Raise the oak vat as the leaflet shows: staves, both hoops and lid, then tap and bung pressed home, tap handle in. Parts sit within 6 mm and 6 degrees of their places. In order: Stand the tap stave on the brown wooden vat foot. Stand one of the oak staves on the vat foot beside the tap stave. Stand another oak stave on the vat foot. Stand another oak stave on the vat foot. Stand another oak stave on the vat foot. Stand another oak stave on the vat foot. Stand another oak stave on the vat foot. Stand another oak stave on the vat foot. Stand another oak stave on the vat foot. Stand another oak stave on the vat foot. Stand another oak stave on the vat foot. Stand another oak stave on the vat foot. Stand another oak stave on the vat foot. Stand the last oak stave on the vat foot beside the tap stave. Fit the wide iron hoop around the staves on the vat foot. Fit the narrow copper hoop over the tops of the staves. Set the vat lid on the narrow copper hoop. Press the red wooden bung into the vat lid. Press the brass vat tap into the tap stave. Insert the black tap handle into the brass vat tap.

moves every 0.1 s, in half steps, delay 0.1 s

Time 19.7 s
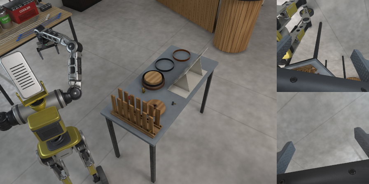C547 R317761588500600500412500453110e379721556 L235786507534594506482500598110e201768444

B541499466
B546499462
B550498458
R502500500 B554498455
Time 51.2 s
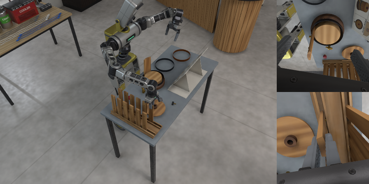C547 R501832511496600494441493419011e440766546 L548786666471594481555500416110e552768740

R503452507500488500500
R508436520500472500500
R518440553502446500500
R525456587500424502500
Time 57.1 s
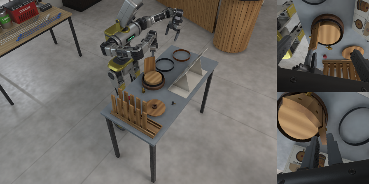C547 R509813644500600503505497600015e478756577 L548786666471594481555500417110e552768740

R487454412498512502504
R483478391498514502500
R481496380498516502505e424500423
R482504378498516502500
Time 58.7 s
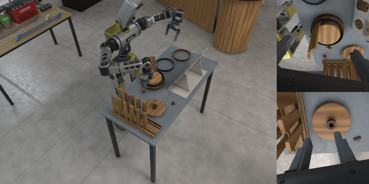C547 R493812542497600497550504587041e423762543 L548786666471594481555500417110e552768739

R484524389496516501500
R486534405496514501500
R491538435496510499500
R496534469496506499500
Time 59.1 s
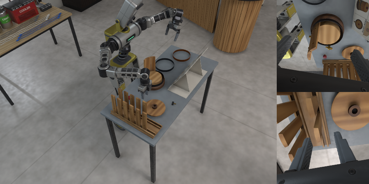C547 R490819522496600496558506581041e422765543 L548786666471594481555500417110e552768739

R500522490
R502510498
hold
R500500502
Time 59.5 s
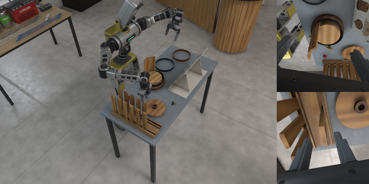C547 R489822520496600494559507581041e422766543 L548786666471594481555500417110e552768739

hold
hold
R498520498500500500497
R498542498500500500487
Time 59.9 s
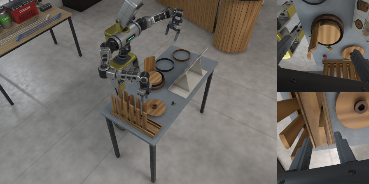C547 R489823521496600494559507581038e422767542 L548786666471594481555500417110e552768739

R496550497
R498544500500500500496
R498530500
R500514500500500500476
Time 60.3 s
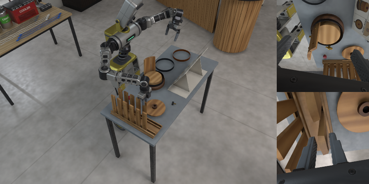C547 R489832520496600494559507581024e422770542 L548786666471594481555500417110e552768739

R500504498
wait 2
R500500500
R500492500
R500478502500502500500
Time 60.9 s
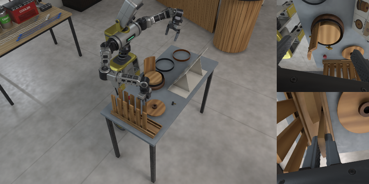C547 R489832520495600494559507581011e422770542 L548786666471594481555500416110e552768739

R503452507500510500500
R509436518498522498500
R520444555498546498500e512470502
R529462589498568498500
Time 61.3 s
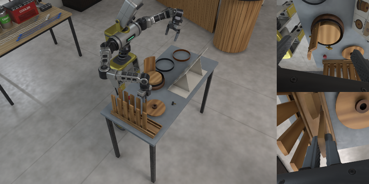C547 R490824522496600494565507575011e422768542 L548786666471594481555500417110e552768739

R534478607498578498500
R534488613498580498500
R534494613500582498500
R534496613501582496500
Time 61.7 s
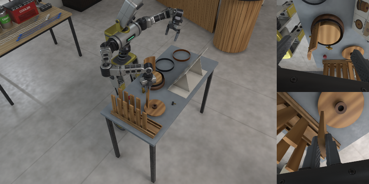C547 R496818543495600495595507531011e427764543 L548786666471594481555500417110e552768739

R534494613499582496500
R532490615501582496500e556482517
R532488613501580496500
R532488613501580496500
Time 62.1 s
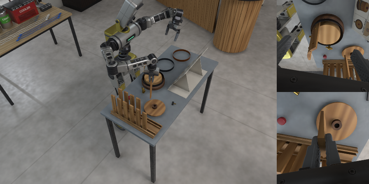C547 R505816571495600498593504464011e441760547 L548786666471594481555500416110e552768739

R532488613500582498500
R532486613500582498500
R532488615503582496500
R532490613503582496500
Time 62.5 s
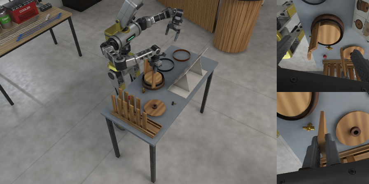C547 R511814592496600500563503423011e453758553 L548786666471594481555500416110e552768739

R530494612502580498500e564474556
R530496614500580498500
R528498616500582498500
R520500612500580498500
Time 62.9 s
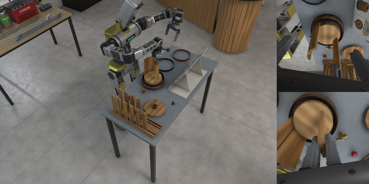C547 R519813620499600502501502400011e471752569 L548786666471594481555500416110e552768739

R508506602502572498500
R497510585502558498500
R490508557500534500500
R489506533500514500500
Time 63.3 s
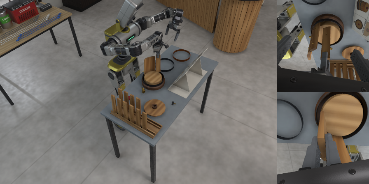C547 R520814640502600503455503411011e478749581 L548786666471594481555500416110e552768739

R493502513
hold
hold
hold
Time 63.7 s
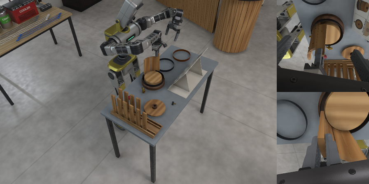C547 R519814643502600503452503412011e479749582 L548786666471594481555500416110e552768739

R498510502
R495520503
R495528503
R498534502
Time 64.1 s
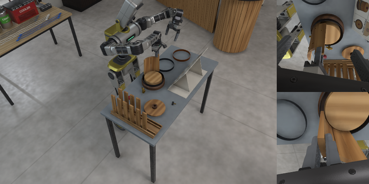C547 R519818643502600503452503412011e479750582 L548786666471594481555500417110e552768739

R498536500
R500532500
R500522500
R500512500
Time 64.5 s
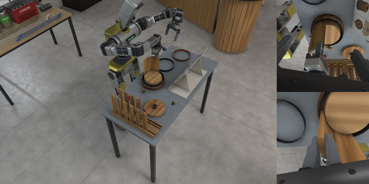C547 R518825643502600503453504412011e480754582 L548786666471594481555500417110e552768739

R500506498
hold
hold
hold
R498500500500500500510
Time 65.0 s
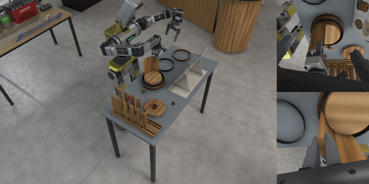C547 R518825643502600503452504412011e480754581 L548786666471594481555500417110e552768739

R498500500500500500504
hold
hold
R500498500
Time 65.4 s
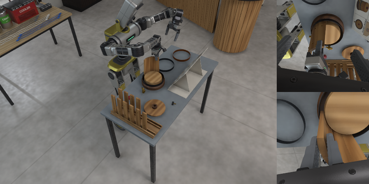C547 R518825643502600504452504412015e480754581 L548786666471594481555500417110e552768739

R500492500
R500480500
R500466498
R500454498
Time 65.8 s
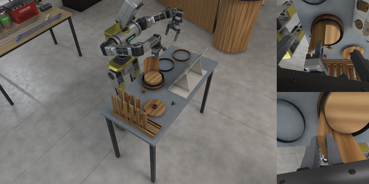C547 R518821643502600503453504412015e480752581 L548786666471594481555500417110e552768739

R500446498
R493442476498500502500
R478444436498502502500
R464458403498504502506
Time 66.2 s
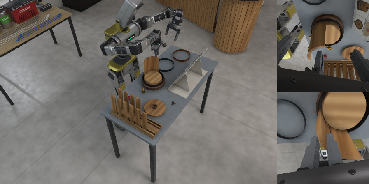C547 R516809637501600502452503412015e474746576 L548786666471594481555500417110e552768739

R458480385498504502500
R457498379497504504509
R458506375497504504500
R456508375497504504505
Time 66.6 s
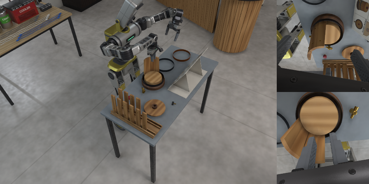C547 R508807615500600501450501414026e462746563 L548786666471594481555500417110e552768739

R456510375497504504500
R457510377496504501505
R457510377496504501500e404516460
R455508377497504504505e410512472
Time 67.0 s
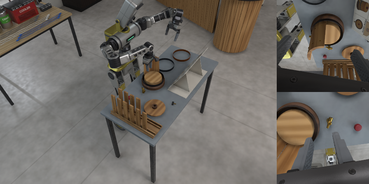C547 R497809584499600499447499415036e436751548 L548786666471594481555500417110e552768739

R457508377497504504500
R458508375496504501500
R458510375496504501500
R457512377496506501500
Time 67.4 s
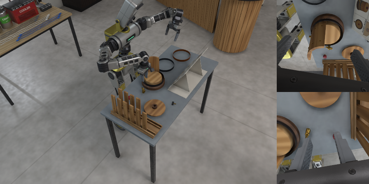C547 R489811561498600498444497417041e422755544 L548786666471594481555500417110e552768740

R457516379496506501500
R459524388
R466536403498502502500
R477540432498502502500
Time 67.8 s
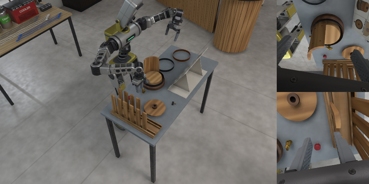C547 R479816534497600496442495419041e409761543 L548786666471594481555500417110e552768740

R489534465498502502500e498504500
R498522491
R502508500
hold
